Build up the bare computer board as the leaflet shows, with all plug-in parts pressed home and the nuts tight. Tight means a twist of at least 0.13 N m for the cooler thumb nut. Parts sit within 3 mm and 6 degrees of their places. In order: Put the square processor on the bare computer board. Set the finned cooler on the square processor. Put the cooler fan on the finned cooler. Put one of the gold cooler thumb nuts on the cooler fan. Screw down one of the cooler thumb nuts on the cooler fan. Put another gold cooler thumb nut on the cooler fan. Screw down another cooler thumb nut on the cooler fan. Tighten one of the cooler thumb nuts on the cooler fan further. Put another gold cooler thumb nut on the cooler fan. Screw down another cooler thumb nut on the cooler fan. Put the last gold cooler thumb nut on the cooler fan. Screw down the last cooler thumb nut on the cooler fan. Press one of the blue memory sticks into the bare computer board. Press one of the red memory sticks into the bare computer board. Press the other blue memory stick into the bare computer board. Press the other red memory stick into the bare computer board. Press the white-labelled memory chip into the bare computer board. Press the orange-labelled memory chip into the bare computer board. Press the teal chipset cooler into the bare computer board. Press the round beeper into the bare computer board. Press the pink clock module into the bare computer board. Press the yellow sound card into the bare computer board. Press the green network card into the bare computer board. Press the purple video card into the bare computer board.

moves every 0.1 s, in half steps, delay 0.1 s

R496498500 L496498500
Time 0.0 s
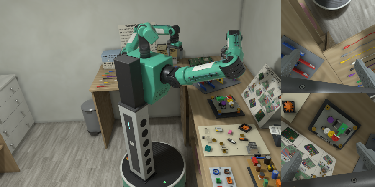C530 R631680615500600499428500570110e600635528 L549689708500600500428500569110e482647771

B500500498
B501501492
B501501483
B501502475
B502502467
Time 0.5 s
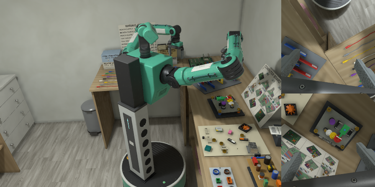C530 R630680611499600499431500572110e598635525 L552689706500600500430500571110e486647772

B503503459
B503504452
R498498500 B503504446
B504504440
B505505434
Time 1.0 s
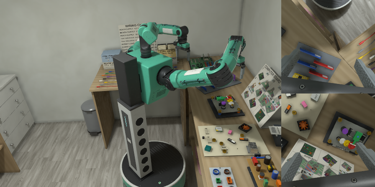C530 R624680584499600499446500584110e574635506 L566689694500600500445500584110e516647771

B505506429
B505506425
B505505422
B505505419
B505506417
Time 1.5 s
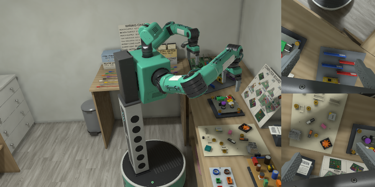C530 R609680553499600499469500595110e545635492 L581689674500600500468500595110e547647763

B505506417
B506506418
B506506419
B505506420
B505506422
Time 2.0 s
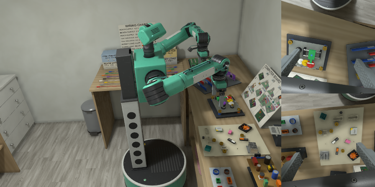C530 R578680520499600500503500600110e493635483 L591689643500600500502500600110e593647735

B505505426
B504505431
B504505436
B504504441
B504504448
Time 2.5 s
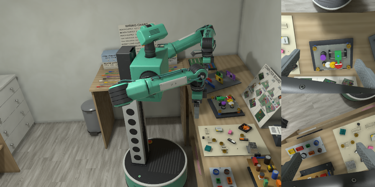C530 R548680503499600500528500596110e456635489 L592689618500600500527500596110e617647707

B503503455
B502503462
B502502470
B501502478
B501501486
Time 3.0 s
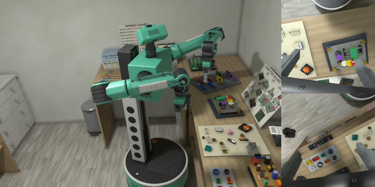C530 R531680497499600500540500592110e440635495 L590689606500600500539500592110e625647692

hold
hold
hold
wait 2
E506500
E524500
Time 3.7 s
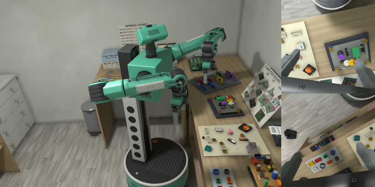C530 R529680496499600500542500591110e437635496 L590689605500600500541500591110e627647689

E552499
E584498
E613498
E636497
E652497
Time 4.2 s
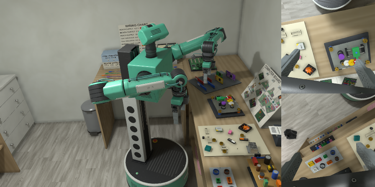C530 R529680496499600500542500591110e437635496 L590689605500600500541500591110e627647689

E659497
E657497
E646497
E627498
E601498
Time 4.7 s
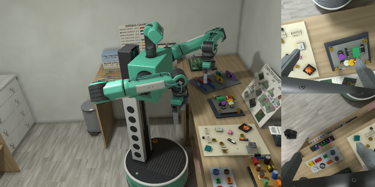C530 R529680496499600500542500591110e437635496 L590689605500600500541500591110e627647689

E568499
hold
hold
hold
hold
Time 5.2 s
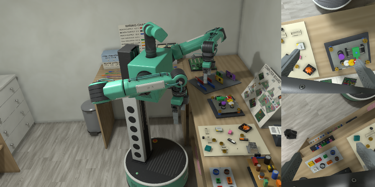C530 R529680496499600500542500591110e437635496 L590689605500600500541500591110e627647689

hold
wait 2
L502520488500498500460
L509542469500496500460
L513566452500492500460
L516582438500488500468
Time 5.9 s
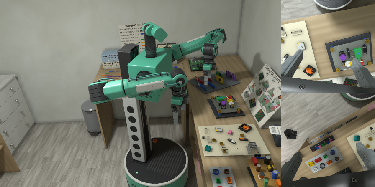C530 R529680497499600500542500591110e437635496 L591694601500600500539500592086e627649686

L519594430500486500500
L520598426498484499500
L520600426498482499500e497552433
L520602426498482499500e493550436
L521600425498484499500e490554435
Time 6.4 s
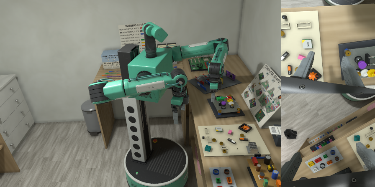C530 R529680496499600500542500591110e437635496 L596719582500600501526499596054e628662669

L520598426498486499500e485556431
L517588436498488499500
L514576450498492499500
L509560469497494497500
L504542484
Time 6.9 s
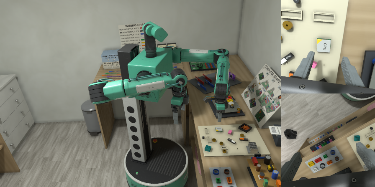C530 R529680496499600500542500591110e437634496 L601746562499600501514499599054e624678651

L502522494
hold
hold
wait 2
L499498504
L498496506
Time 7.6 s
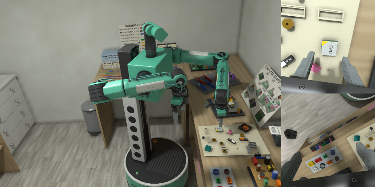C530 R529680496499600500542500591110e437634496 L602750561501600500513500599054e623680650

hold
hold
hold
L497516503500494500500
L496536505500490500500
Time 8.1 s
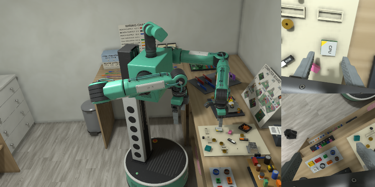C530 R529680496499600500542500591110e437634496 L601751561501600500512500599054e623680651

L495544507497490501500
L496540505498492499500e498522499
L498532506e496514492
L499522502e496510492
L499510502
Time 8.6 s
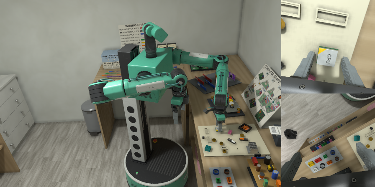C530 R529680496499600500542500591110e437635496 L601761562501600499506501600054e623685650

hold
hold
hold
L499498502500500500479
hold
hold
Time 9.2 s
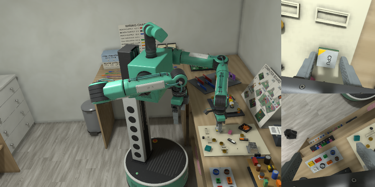C530 R529680496499600500542500591110e437635496 L601762562501600499506500600037e623686650

hold
L499488502
L499468502498500499494
L499442508
L501420520500502500500
Re503500497 L506410543502504501500e515448540
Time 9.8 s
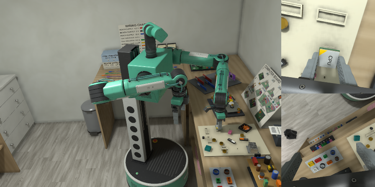C530 R529680496499600500542500591110e437635496 L601753563501600499506501600037e624680653

L510412572499508502500e522446563
L515428599499510502500
L517452617500512500500
L520474628502516501500
L520488633502516501500e510490625
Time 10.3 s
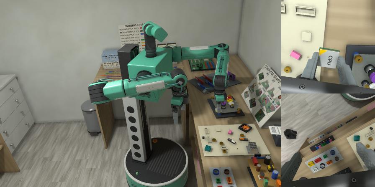C530 R529680497499600500542500591110e437634496 L604736583501600498514502599037e630671673

L518498634502516501500e502494630
L518500634502518501500e494502636
L520500635502520501500e483504641
L520502635502520501500e473506641
L520504635502520501500e460504641
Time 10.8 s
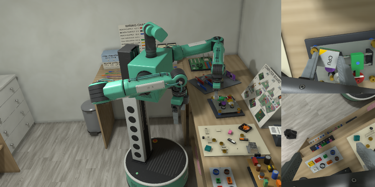C530 R529680496499600500542500591110e437635496 L610734618501600499530501595037e629670709

L520504635502522501500
L518504634501524503500
L520500635500524500500
L520502635500524500500
L520502633502526501500e403508616
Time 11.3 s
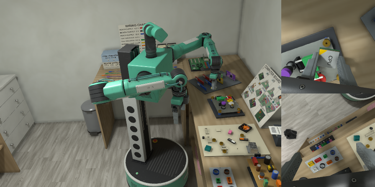C530 R529680497499600500542500591110e437635496 L616735657500600498551501586037e608673754

L520502633502526501500e396510605
L518500632500526500500e388516593
L518502632501526498500
L520502633503528499500
L521500631503528499500
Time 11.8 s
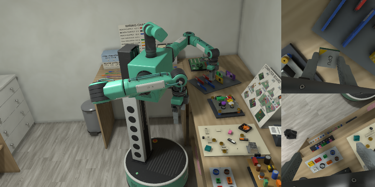C530 R529680497499600500542500591110e437635496 L621736693500600499571501571037e578677779

L521502631502528501500
L520502633500528500500
L520500633501528498500e415516525
L520500633503526499500e430516517
L521500631503526499500e440514512
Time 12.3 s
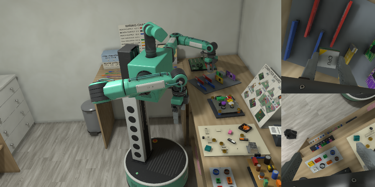C530 R529680497499600500542500591110e437635496 L626736725499600499585501552037e557680787

L521502631501526498500
L521502631501524498500
L521500631502524501500e475500504
L521500631503522499500e482504502
L521500631503522499500e496502501
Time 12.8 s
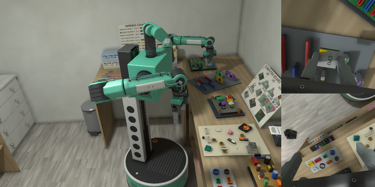C530 R529680497499600500542500591110e437635496 L632737764499600499596501529037e543682789

L520500633503522499500e504500499
L523498632503520499500e513496498
L523498632503518499500e527498497
L523500632503518499500
L523500632503518499500
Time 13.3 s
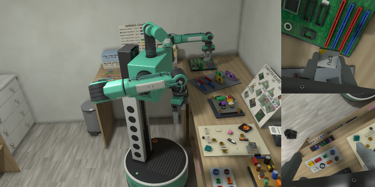C530 R529680497499600500542500591110e437635496 L638738800499600499599501511037e547682789

L522500627503516499500
L520500620503514499500
L518500604503512499500
L516502586503510499500
L513502564503508499500
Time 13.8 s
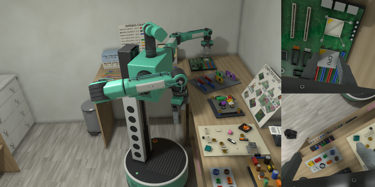C530 R530680497499600500542500591110e437635496 L642739831500600499600500497037e564679784

L510504542
L506504524502502501500
L504500508502502501500
hold
hold
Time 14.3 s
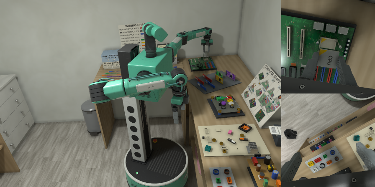C530 R530680497499600500542500591110e437635496 L644740840499600500600501493037e573678781

hold
L498496499
hold
L495500496
L491504495501498498500
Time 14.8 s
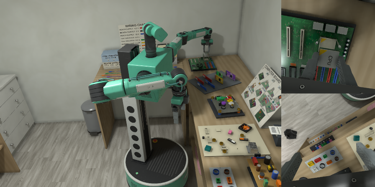C530 R530680497499600500542500591110e437635496 L644740840499600500600501494037e573678781

L491508497
L496512501
L498530499
L499550497
L498556499
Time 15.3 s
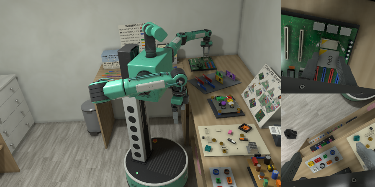C530 R530680497499600500542500591110e437635496 L644748839500600500600500494037e572679781

L496552501
L496542501
L498532499
L498524499
L498516499
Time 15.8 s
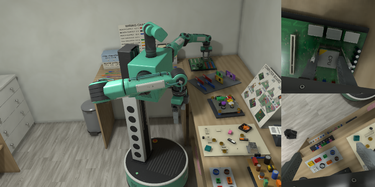C530 R530680497499600500542500591110e437635496 L643760839500600500600500495037e577680779

L496508499
hold
hold
L496508499497500501518
hold
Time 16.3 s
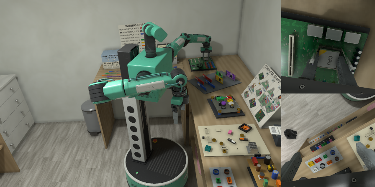C530 R529680497499600500542500591110e437635496 L644760839501600500600500495037e578680779

hold
hold
L496490499
L499468497
L499446497
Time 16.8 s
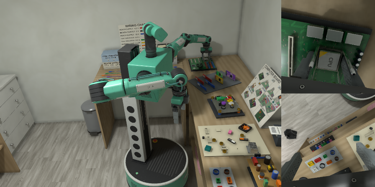C530 R530680497499600500542501591110e437635496 L643760839500600500600500495055e578680778

L498430499
L498424495
L496434482
L494450464
L490462439
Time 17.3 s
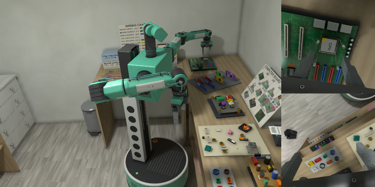C530 R530680497499600500542501591110e437635496 L643742836500600500600500495055e567678784

L488464415
L486460397e434508519
L485460388e440508514
L486462393e454506509
L486466403
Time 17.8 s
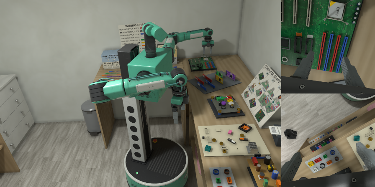C530 R529680497499600500542500591110e437635496 L640732810500600501600500495055e549680788

L488472421
L489480441
L495488466
L498496489
hold
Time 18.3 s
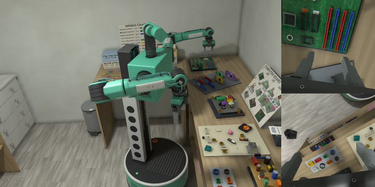C530 R530680497499600500542500591110e437635496 L638728797500600501600500495055e546679789

L498500499
hold
hold
L497498497
hold
hold
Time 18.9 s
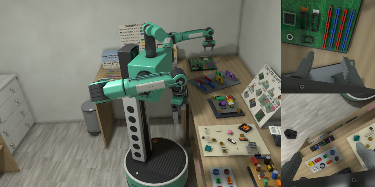C530 R530680497499600500542500591110e437635496 L638728797500600500600500495055e546679789

L498498499
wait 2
B502497495
B506490480
B512481463
B515474452
B516473451
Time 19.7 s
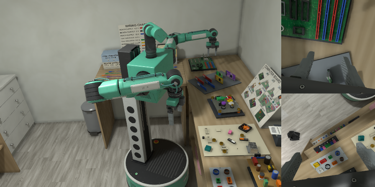C530 R519679489499600500549501587110e424635493 L651729779500600500599500487055e561679775

B513479460
B507489478
hold
hold
hold
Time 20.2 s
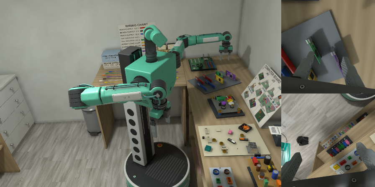C530 R505680476499600501557500582110e414635492 L664728753500600501597500478055e572679762

hold
hold
hold
hold
hold
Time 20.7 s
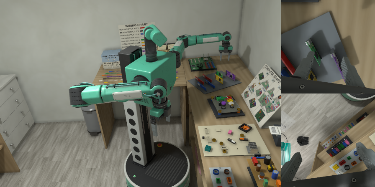C530 R505680477499600500557500582110e414635492 L664728754500600500597500478055e572679762

hold
L496494479500498500500
L492492456500496500500
L488494431500494500500
L485498410500492500500
